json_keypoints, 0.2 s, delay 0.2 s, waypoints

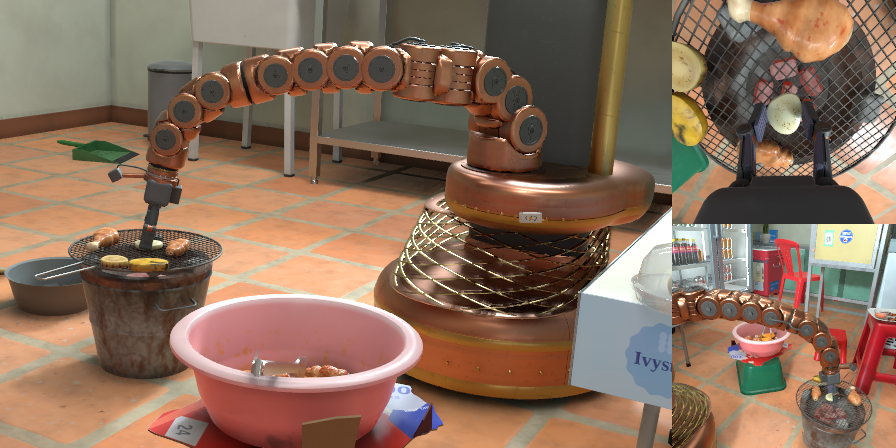R 480 -615 275, 13 -17 -98, -79 -61 0, 45. Camera 2020 677 839, -85 -46 -25, -49 87 5
{"arm": {"points": [463.8, -594.9, 392.7, 505.8, -595.2, 275.6, 454.1, -635.3, 275.4]}}

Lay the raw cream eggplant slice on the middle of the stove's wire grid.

{"arm": {"points": [463.5, -594.8, 388.4, 505.1, -595.8, 271.4, 454.6, -635.0, 271.3]}}
